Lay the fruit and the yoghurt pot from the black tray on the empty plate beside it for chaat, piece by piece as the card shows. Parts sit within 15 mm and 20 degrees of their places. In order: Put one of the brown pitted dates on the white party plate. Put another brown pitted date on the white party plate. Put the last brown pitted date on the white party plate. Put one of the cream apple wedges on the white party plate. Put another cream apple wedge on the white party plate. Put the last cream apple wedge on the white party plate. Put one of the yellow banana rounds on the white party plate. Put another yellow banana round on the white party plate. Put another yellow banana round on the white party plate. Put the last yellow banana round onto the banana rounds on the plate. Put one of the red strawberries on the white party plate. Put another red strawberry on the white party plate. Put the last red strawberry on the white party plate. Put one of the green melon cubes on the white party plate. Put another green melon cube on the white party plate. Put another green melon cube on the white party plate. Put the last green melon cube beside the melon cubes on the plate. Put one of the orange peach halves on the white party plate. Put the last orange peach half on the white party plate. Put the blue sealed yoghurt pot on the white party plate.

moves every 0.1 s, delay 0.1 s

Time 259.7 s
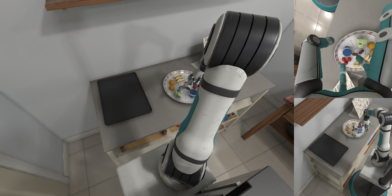C553 R573656382500600500504500600082t500451647i613463629m529539647r471539647l392465634e541537303

done
